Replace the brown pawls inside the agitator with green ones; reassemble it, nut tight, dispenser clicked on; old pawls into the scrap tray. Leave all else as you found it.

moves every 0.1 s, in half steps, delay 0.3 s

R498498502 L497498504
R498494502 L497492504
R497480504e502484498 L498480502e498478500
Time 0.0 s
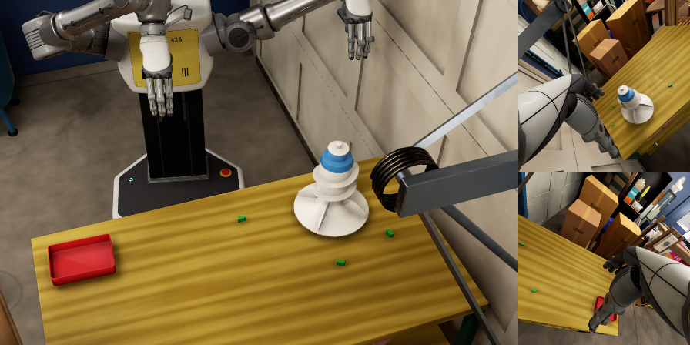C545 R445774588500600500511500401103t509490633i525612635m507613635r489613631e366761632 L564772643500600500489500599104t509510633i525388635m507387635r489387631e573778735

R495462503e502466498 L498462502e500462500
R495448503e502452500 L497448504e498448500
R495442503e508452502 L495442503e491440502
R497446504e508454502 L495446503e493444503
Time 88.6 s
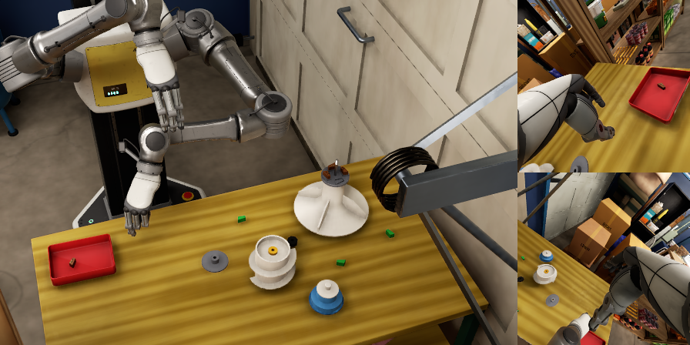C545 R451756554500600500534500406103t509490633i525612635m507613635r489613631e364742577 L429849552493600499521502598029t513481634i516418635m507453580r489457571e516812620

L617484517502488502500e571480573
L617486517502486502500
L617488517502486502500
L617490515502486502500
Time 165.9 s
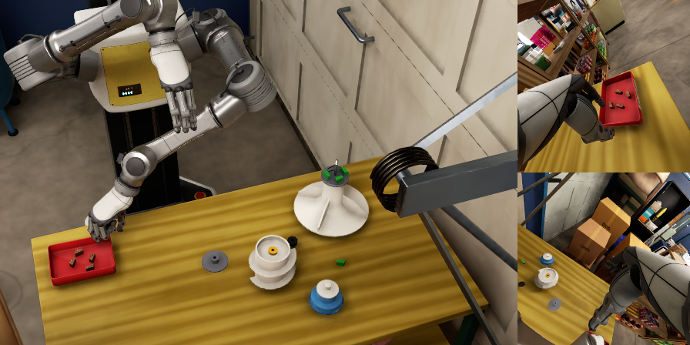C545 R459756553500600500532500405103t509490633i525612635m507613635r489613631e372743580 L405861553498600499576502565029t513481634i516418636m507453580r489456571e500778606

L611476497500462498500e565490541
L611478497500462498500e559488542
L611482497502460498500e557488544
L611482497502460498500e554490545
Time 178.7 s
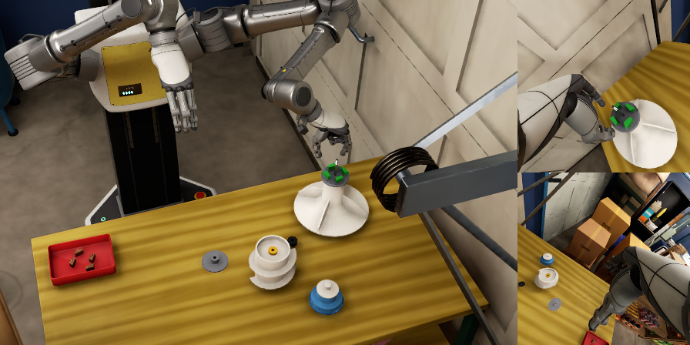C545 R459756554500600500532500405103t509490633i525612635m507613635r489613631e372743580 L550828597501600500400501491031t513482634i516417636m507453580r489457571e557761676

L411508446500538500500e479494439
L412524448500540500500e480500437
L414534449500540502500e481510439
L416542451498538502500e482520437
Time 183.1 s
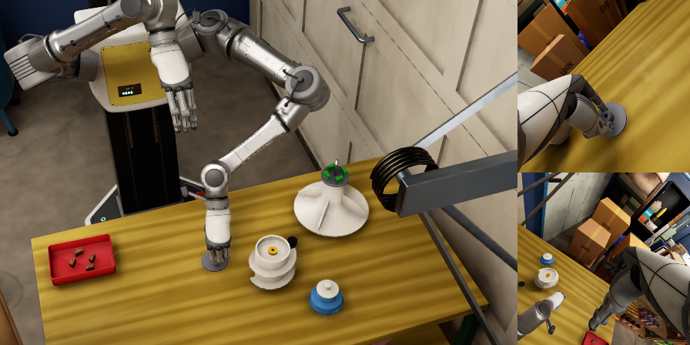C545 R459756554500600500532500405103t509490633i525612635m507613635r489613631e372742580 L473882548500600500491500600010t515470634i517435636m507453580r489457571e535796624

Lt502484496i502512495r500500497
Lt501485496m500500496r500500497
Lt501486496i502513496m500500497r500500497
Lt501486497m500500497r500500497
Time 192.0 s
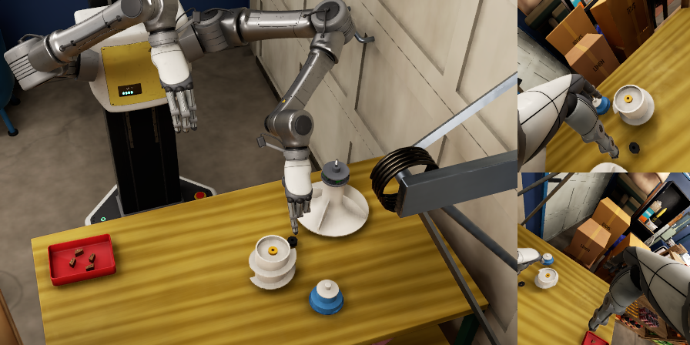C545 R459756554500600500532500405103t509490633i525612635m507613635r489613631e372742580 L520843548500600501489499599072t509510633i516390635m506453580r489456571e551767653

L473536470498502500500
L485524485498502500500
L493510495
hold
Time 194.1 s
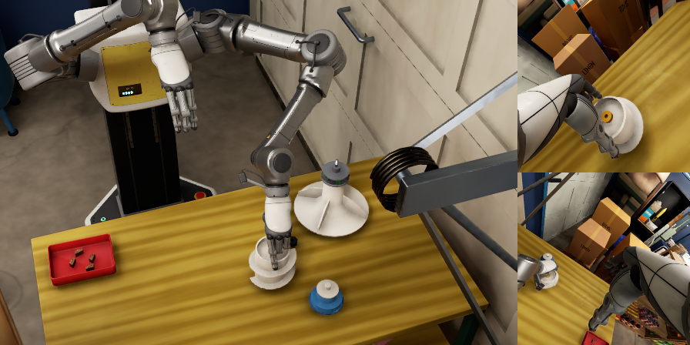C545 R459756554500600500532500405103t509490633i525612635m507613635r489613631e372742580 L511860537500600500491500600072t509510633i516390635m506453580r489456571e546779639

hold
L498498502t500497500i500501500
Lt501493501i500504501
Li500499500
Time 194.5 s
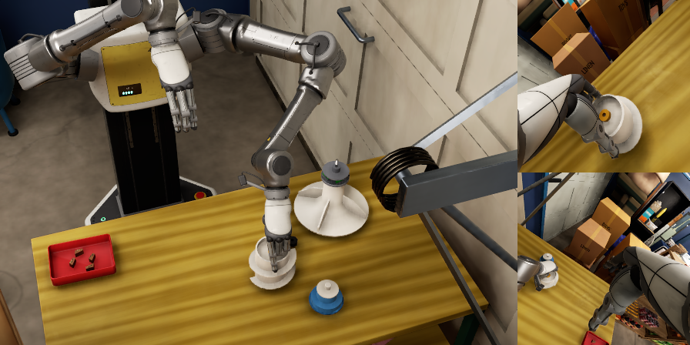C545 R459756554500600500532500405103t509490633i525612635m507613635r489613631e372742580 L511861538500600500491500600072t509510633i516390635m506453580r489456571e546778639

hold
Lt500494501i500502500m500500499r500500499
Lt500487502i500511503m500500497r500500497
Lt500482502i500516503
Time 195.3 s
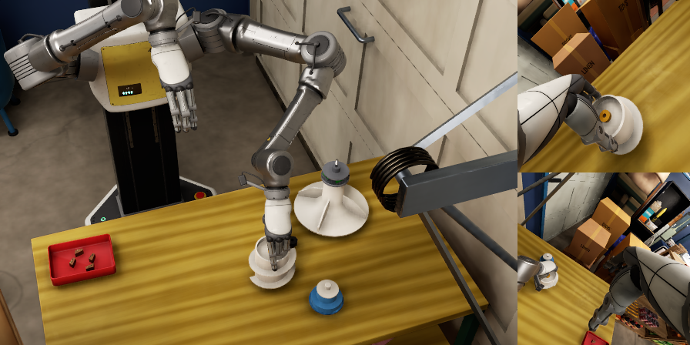C545 R459756554500600500532500405103t509490633i525612635m507613635r489613631e372742580 L511861538500600500491500600061t510501635i516396637m506453577r489456568e546778639

Lt500484501m501500497r500499497
Lt500484501m500500497r500499497
Lt500484501i500512502m500500497r500499497
Lt500484501m500500497r500499498
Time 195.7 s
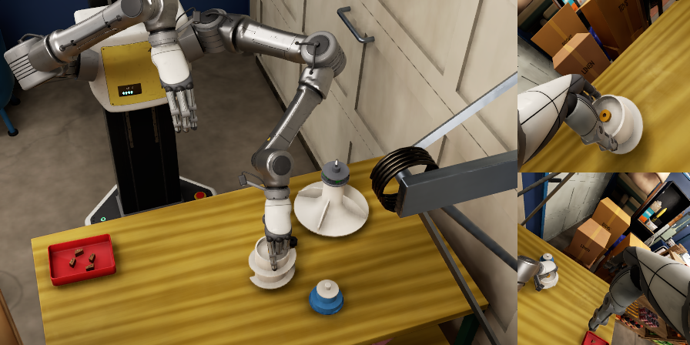C545 R459756554500600500532500405103t509490633i525612635m507613635r489613631e372742580 L511861538500600500491500600060t510501635i517397637m507453574r489456565e546778639

Lt500484501m500499497
L498492502t500484501r500498499
L498480502t500484501i500514502
L501462506t500484501
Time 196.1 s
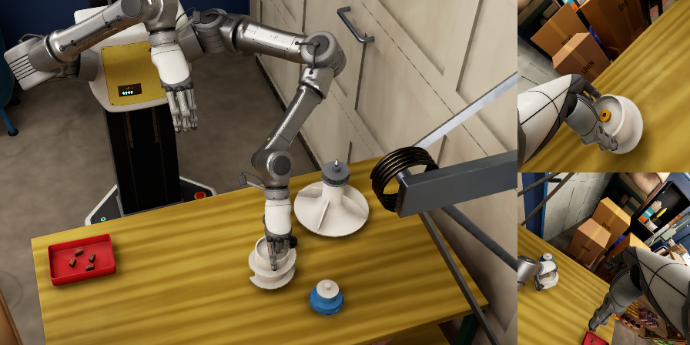C545 R459756554500600500532500405103t509490633i525612635m507613635r489613631e372742580 L511861538500600500491500600060t510500635i517396637m507453569r489455561e546778639

L506444513t500484501
L515424525500498498500t500484501
L522412535t500484501e507444538
L530406545500498500500t500484501
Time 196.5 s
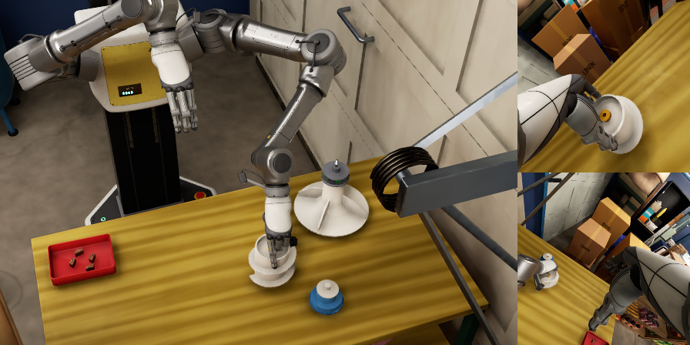C545 R459756553500600500532500405103t509490633i525612635m507613635r489613631e372742580 L511857538500600500491500600060t510500635i517397637m507452568r489453560e546775641

L535406550t500484501
L540408555502498500500t500484501
L541414559t500484501
L545418564502498500500t500484501e512464572
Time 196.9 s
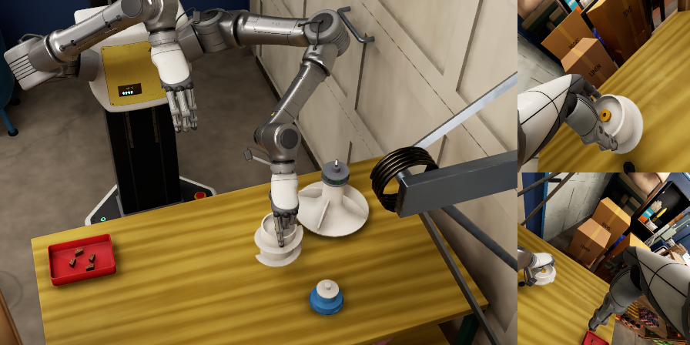C545 R459756554500600500532500405103t509490633i525612635m507613635r489613631e372742580 L517839545500600499490501599060t510500635i517397637m507452568r489453560e550764653

L548420567t500484501i500512502
L550422569t500484501
L551426571502498498500t500484501
L553432572t500484501
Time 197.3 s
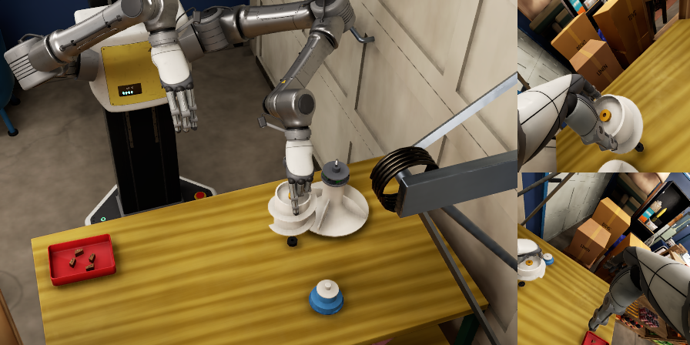C545 R459756554500600500532500405103t509490633i525612635m507613635r489613631e372742580 L525824556500600500489500599060t510500635i517397637m507452568r489453560e552758665

L555436574502498500500t500485501
L556444578t500485501
L560450581t500484501
L560466581t500484501
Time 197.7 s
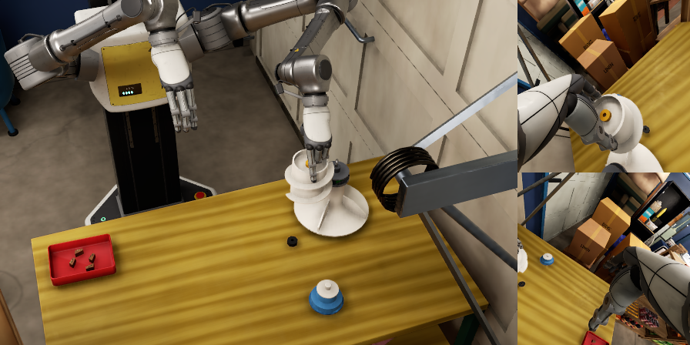C545 R459756554500600500532500405103t509490633i525612635m507613635r489613631e372742580 L536810570500600500488500599060t510500635i517396637m507452568r489453560e555755682

L556482576500498500500t500484501
L543506559t500484501
L529524540502498498500t500484501
L513530519t500484501
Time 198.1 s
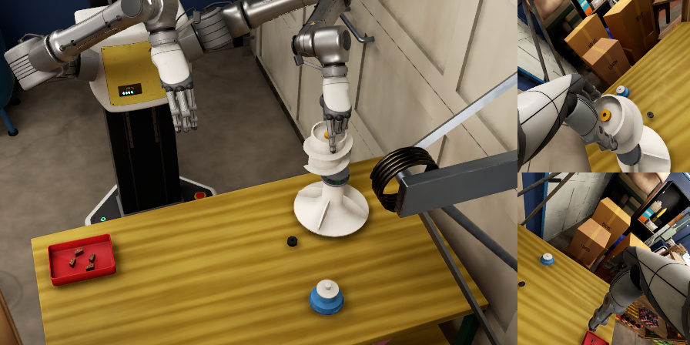C545 R459756554500600500532500405103t509490633i525612635m507613635r489613631e372743580 L548800585500600500487500599060t510500635i517396637m507452568r489453560e558758699

L503524507t500484501
L498512502t500484501
Lt500484501
Lt500484501
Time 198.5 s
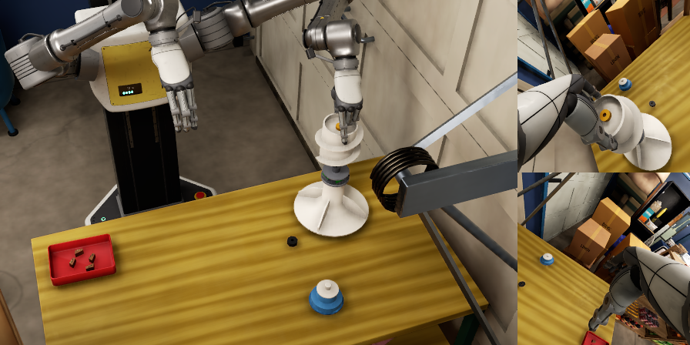C545 R459756554500600500532500405103t509490633i525612635m507613635r489613631e372743580 L556805594500600500486500599060t510500635i517396637m507452568r489453560e558762708

Lt500484501
Lt500484501
Lt501484501
Lt501484501
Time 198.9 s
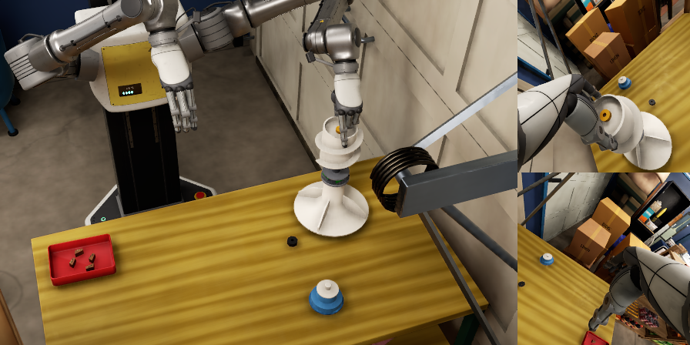C545 R459756554500600500532500405103t509490633i525612635m507613635r489613631e372743580 L556806594500600501486499599060t510500635i517396637m507452568r489453560e559762708

L496496501t501484501
Lt501485501
Lt501485501
Lt501485501
Lt501484501
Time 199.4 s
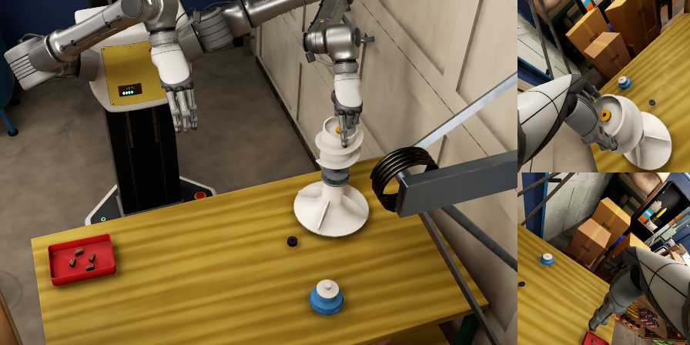C545 R459756554500600500532500405103t509490633i525612635m507613635r489613631e372743580 L556806594500600501486499599060t510500635i517396637m507452568r489453560e559762708

L496502499498500500500t501484501
L498508500496500497500t501484501
L500516502t501485501i499514502
L500524502t501485501e500498498
L498534502t501484501
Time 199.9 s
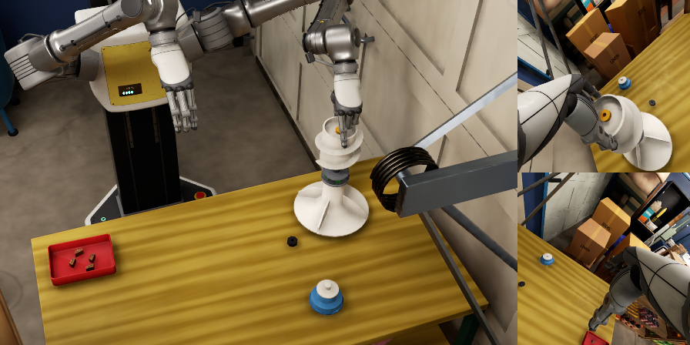C545 R459756554500600500532500405103t509490633i525612635m507613635r489613631e372743580 L556807594501600500486501599060t510500635i517396637m507452568r489453560e559763708

L496542501t501484501i500512502
L496550501t501484501
L498552502t501484501
L498550502t501485501i501514502
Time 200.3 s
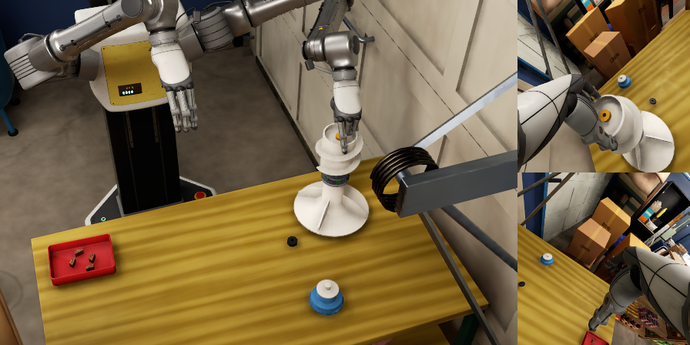C545 R459756554500600500532500405103t509490633i525612635m507613635r489613631e372742579 L556814594501600499486501599060t510500634i516397637m507452568r489453560e559763709

L498542502t501485501
L496534501t500484501
L498526502t501484501i500512502
L498516502t501484501
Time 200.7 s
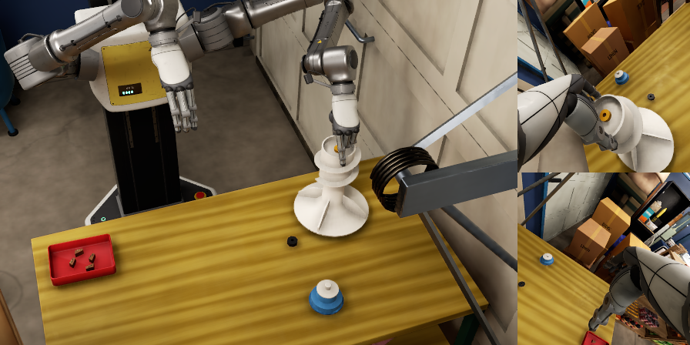C545 R459756554500600500532500405103t509490633i525612635m507613635r489613631e372742579 L556825594501600499486501599060t510500634i516397637m507452568r489453560e560765708

Lt501484501
Lt501485501
Lt501485501
Lt501485501
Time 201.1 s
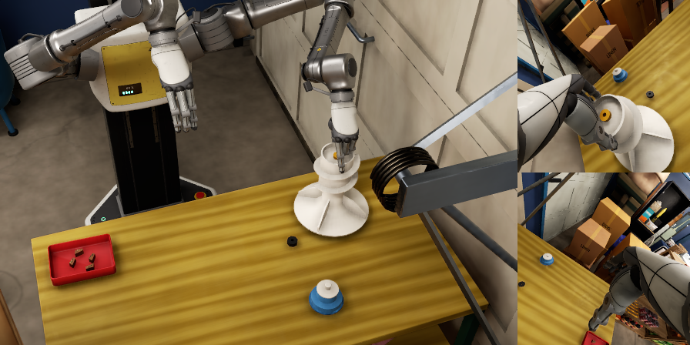C545 R459756554500600500532500405103t509490633i525612635m507613635r489613631e372742579 L556829594501600499486501599060t510500635i516396637m507452568r489453560e560766708

Lt501484501
Lt501484501
L497498504500498498500t501484501
L497500504t501485501
L497504504500500498500t501485501
L497506504t501484501
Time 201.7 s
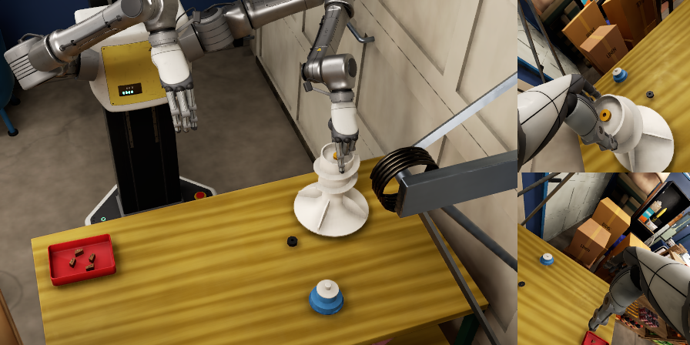C545 R459756554500600500532500405103t509490633i525612635m507613635r489613631e372742579 L556829594501600499486501599060t510500635i516396637m507452568r489453560e560766708

L498510502t501484501
L498512502t500484501
L498514502t500484501
L498514502t500484501
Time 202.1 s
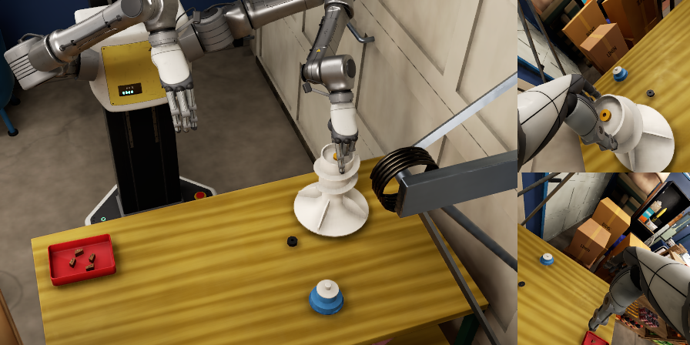C545 R459756554500600500532500405103t509490633i525612635m507613635r489613631e372742579 L556830594502600500485501599060t510500635i516396637m507452568r489453560e560766708

L496512501t500484501
L496510501t500484501
L498510502t500484501
L498508502t500484501
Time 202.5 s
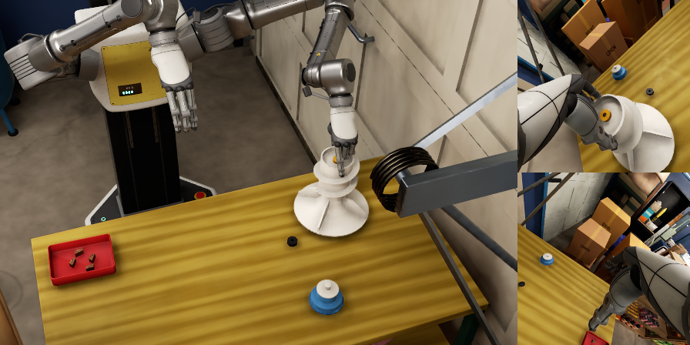C545 R459756554500600500532500405103t509490633i525612635m507613635r489613631e372742579 L556834594502600500485501599060t510500635i516396637m507452568r489453560e560767707

L498506502t500484501
Lt500484501
L498500502t500484501
Lt500484501
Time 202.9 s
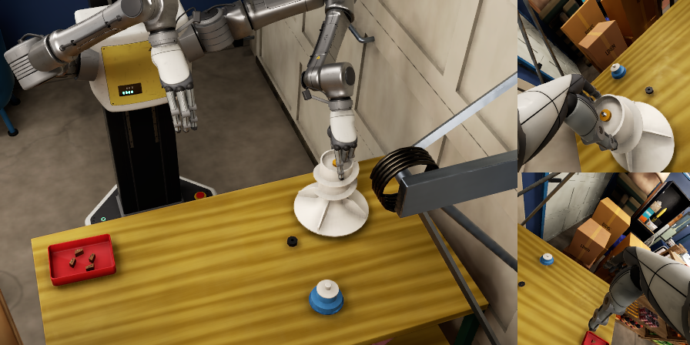C545 R459756554500600500532500405103t509490633i525612635m507613635r489613631e372742579 L556837594502600500485501599060t510500635i516396637m507452568r489453560e561768707

Lt500484501
Lt500484501
Lt500488501i500510502
Lt500496501i500503501
